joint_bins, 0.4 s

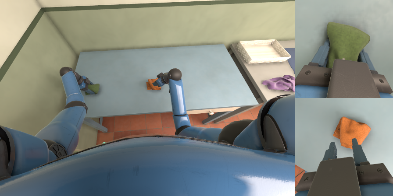R joints -4 6 112 17 -92 -29, 544 -117 914, 41 32 -85, 61 -79 0, 40. L joints 26 38 51 15 -95 -111, 593 398 817, 1 -29 -96, -100 -7 1, 65. Torso joints 676. Base. Camera 91 -7 1581, 44 -4 -89, -9 -100 0

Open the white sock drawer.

128 128 128 128 128 128 110 128 129 126 128 129 128 151 128 128 128 128
